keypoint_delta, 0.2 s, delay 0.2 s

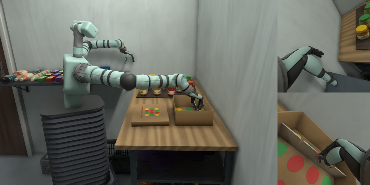R 317 492 1176, 5 100 3, 99 -5 -16, 2, tips 12 30 105, 17 43 106, 3 45 105. L -102 353 2031, 0 100 0, -77 0 -63, 81, tips 13 10 103, 18 -89 104, 3 -90 105. Base. Camera 546, -1 31 95, 100 4 0

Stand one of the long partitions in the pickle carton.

R500500500486501502514500498t501493500i500512500m500507500 L500500500500500500500500500 B500500500
